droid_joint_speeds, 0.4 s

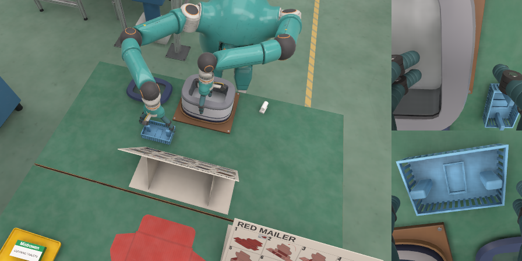R joints 113 75 -78 81 -81 90 -43, 591 -327 72, -1 0 -100, -27 -96 0, 126, tips 0 -75 145, 12 74 147, -12 74 147. L joints 141 22 -88 69 -67 87 64, 494 -126 135, 1 -1 -100, 98 -19 1, 82, tips 0 50 146, 12 -49 147, -12 -49 147. Torso joints 354. Base. Camera 1225 -101 1100, -52 -4 -86, -9 100 0

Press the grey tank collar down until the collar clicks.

[0.00, 0.00, 0.00, 0.00, 0.00, 0.00, 0.00, 0.00, 0.000, 0.000, 0.000, 0.000, 0.000, 0.000, 0.000, 0.000, 0.000, 0.08, 0.07, 0.05, 0.12, 0.05, 0.05, 0.09, 0.00, 0.000, 0.033, 0.001, 0.000, -0.038, 0.001, 0.000, -0.028, 0.001, 0.000, 0.000, 0.000, 0.000]
